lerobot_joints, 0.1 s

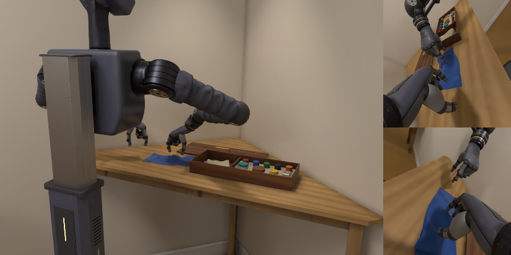R joints 59 39 -80 90 98 -51 -53, 489 -71 60, 0 7 -100, -1 100 7, 32, tips 15 14 125, 15 80 126, 7 43 74, -10 41 66, -21 39 60. L joints 51 51 -72 112 71 -51 -15, 448 116 86, 0 1 -100, -35 94 1, 40, tips 15 -9 125, 15 -84 125, 7 -43 74, -10 -40 66, -21 -39 60. Torso joints 746. Base. Camera -895 -743 550, 89 38 -24, 40 -92 1
{"right_j1.pos": 58.5, "right_j2.pos": 38.7, "right_j3.pos": -80.0, "right_j4.pos": 90.3, "right_j5.pos": 97.9, "right_j6.pos": -50.7, "right_j7.pos": -53.0, "right_grip.pos": 34, "right_thumb_x.pos": 14.7, "right_thumb_y.pos": 13.9, "right_thumb_z.pos": 124.8, "right_index_x.pos": 14.5, "right_index_y.pos": 79.5, "right_index_z.pos": 125.6, "right_middle_x.pos": 6.7, "right_middle_y.pos": 43.2, "right_middle_z.pos": 74.2, "right_ring_x.pos": -9.8, "right_ring_y.pos": 40.5, "right_ring_z.pos": 66.3, "right_little_x.pos": -21.4, "right_little_y.pos": 39.2, "right_little_z.pos": 59.8, "left_j1.pos": 50.6, "left_j2.pos": 51.0, "left_j3.pos": -71.8, "left_j4.pos": 112.0, "left_j5.pos": 71.4, "left_j6.pos": -50.8, "left_j7.pos": -14.8, "left_grip.pos": 41, "left_thumb_x.pos": 15.0, "left_thumb_y.pos": -9.0, "left_thumb_z.pos": 124.9, "left_index_x.pos": 15.0, "left_index_y.pos": -84.4, "left_index_z.pos": 125.3, "left_middle_x.pos": 6.5, "left_middle_y.pos": -43.1, "left_middle_z.pos": 73.9, "left_ring_x.pos": -9.8, "left_ring_y.pos": -40.1, "left_ring_z.pos": 66.0, "left_little_x.pos": -21.1, "left_little_y.pos": -38.9, "left_little_z.pos": 59.5, "t1.pos": 746.4, "forward.pos": 0.0, "left.pos": 0.0, "turn_left.pos": 0.0}

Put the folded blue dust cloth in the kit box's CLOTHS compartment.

{"right_j1.pos": 60.5, "right_j2.pos": 36.4, "right_j3.pos": -82.1, "right_j4.pos": 89.3, "right_j5.pos": 96.9, "right_j6.pos": -51.3, "right_j7.pos": -51.6, "right_grip.pos": 37, "right_thumb_x.pos": 14.7, "right_thumb_y.pos": 11.2, "right_thumb_z.pos": 124.8, "right_index_x.pos": 15.2, "right_index_y.pos": 81.5, "right_index_z.pos": 125.6, "right_middle_x.pos": 6.6, "right_middle_y.pos": 43.1, "right_middle_z.pos": 74.3, "right_ring_x.pos": -9.8, "right_ring_y.pos": 40.5, "right_ring_z.pos": 66.4, "right_little_x.pos": -20.7, "right_little_y.pos": 39.3, "right_little_z.pos": 59.1, "left_j1.pos": 50.3, "left_j2.pos": 54.5, "left_j3.pos": -70.9, "left_j4.pos": 114.8, "left_j5.pos": 72.1, "left_j6.pos": -50.7, "left_j7.pos": -13.9, "left_grip.pos": 41, "left_thumb_x.pos": 15.0, "left_thumb_y.pos": -9.0, "left_thumb_z.pos": 124.9, "left_index_x.pos": 15.2, "left_index_y.pos": -84.1, "left_index_z.pos": 125.3, "left_middle_x.pos": 6.5, "left_middle_y.pos": -43.1, "left_middle_z.pos": 74.0, "left_ring_x.pos": -9.9, "left_ring_y.pos": -40.2, "left_ring_z.pos": 65.6, "left_little_x.pos": -20.8, "left_little_y.pos": -38.8, "left_little_z.pos": 59.5, "t1.pos": 746.9, "forward.pos": 0.0, "left.pos": 0.0, "turn_left.pos": 0.0}
